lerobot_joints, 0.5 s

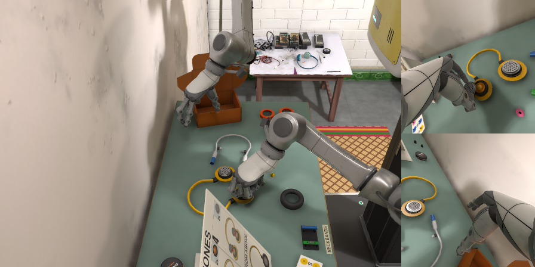R joints 74 42 -107 108 21 -45 91, 604 -32 132, 0 0 -100, 87 49 0, 104, tips 9 -10 133, 25 111 135, 7 112 135, -11 44 71. L joints 0 20 -39 115 -20 -91 72, 472 210 44, 0 0 -100, -85 -52 0, 18, tips 16 -27 123, 17 -75 124, 7 -48 70, -11 -46 62. Torso joints 849. Camera 528 898 887, 7 -74 -67, -100 -3 -6
{"right_j1.pos": 74.5, "right_j2.pos": 41.9, "right_j3.pos": -107.1, "right_j4.pos": 108.3, "right_j5.pos": 21.5, "right_j6.pos": -45.3, "right_j7.pos": 90.6, "right_grip.pos": 100, "right_thumb_x.pos": 8.7, "right_thumb_y.pos": -10.4, "right_thumb_z.pos": 132.9, "right_index_x.pos": 25.5, "right_index_y.pos": 111.1, "right_index_z.pos": 135.3, "right_middle_x.pos": 6.8, "right_middle_y.pos": 112.5, "right_middle_z.pos": 135.1, "right_ring_x.pos": -10.9, "right_ring_y.pos": 43.5, "right_ring_z.pos": 71.4, "left_j1.pos": 0.4, "left_j2.pos": 19.7, "left_j3.pos": -39.3, "left_j4.pos": 115.1, "left_j5.pos": -19.8, "left_j6.pos": -91.4, "left_j7.pos": 71.6, "left_grip.pos": 17, "left_thumb_x.pos": 15.8, "left_thumb_y.pos": -27.5, "left_thumb_z.pos": 122.7, "left_index_x.pos": 17.3, "left_index_y.pos": -74.8, "left_index_z.pos": 123.8, "left_middle_x.pos": 6.8, "left_middle_y.pos": -48.2, "left_middle_z.pos": 69.8, "left_ring_x.pos": -10.9, "left_ring_y.pos": -45.7, "left_ring_z.pos": 61.9, "t1.pos": 849.0}

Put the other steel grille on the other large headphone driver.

{"right_j1.pos": 74.4, "right_j2.pos": 41.9, "right_j3.pos": -107.1, "right_j4.pos": 108.2, "right_j5.pos": 21.5, "right_j6.pos": -45.2, "right_j7.pos": 90.6, "right_grip.pos": 100, "right_thumb_x.pos": 8.7, "right_thumb_y.pos": -10.6, "right_thumb_z.pos": 133.3, "right_index_x.pos": 25.7, "right_index_y.pos": 112.0, "right_index_z.pos": 135.1, "right_middle_x.pos": 7.2, "right_middle_y.pos": 112.2, "right_middle_z.pos": 135.1, "right_ring_x.pos": -10.9, "right_ring_y.pos": 43.5, "right_ring_z.pos": 71.5, "left_j1.pos": 1.6, "left_j2.pos": 18.2, "left_j3.pos": -39.9, "left_j4.pos": 113.1, "left_j5.pos": -20.4, "left_j6.pos": -91.5, "left_j7.pos": 72.0, "left_grip.pos": 2, "left_thumb_x.pos": 15.9, "left_thumb_y.pos": -32.6, "left_thumb_z.pos": 121.5, "left_index_x.pos": 18.3, "left_index_y.pos": -70.7, "left_index_z.pos": 122.8, "left_middle_x.pos": 6.8, "left_middle_y.pos": -48.3, "left_middle_z.pos": 71.0, "left_ring_x.pos": -10.9, "left_ring_y.pos": -45.8, "left_ring_z.pos": 62.2, "t1.pos": 849.0}
